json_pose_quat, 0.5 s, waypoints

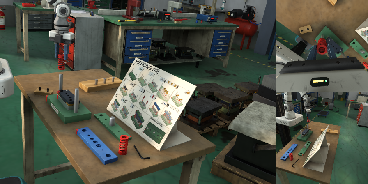R 397 -34 240, 1 1 -100, 78 -63 0, 34. Base. Camera 40 -1428 652, 47 80 -37, 88 -46 11
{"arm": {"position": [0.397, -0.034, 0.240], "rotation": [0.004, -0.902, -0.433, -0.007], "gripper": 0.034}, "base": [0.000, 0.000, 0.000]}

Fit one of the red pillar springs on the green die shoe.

{"arm": {"position": [0.393, -0.043, 0.225], "rotation": [0.003, -0.901, -0.433, -0.004], "gripper": 0.001}}
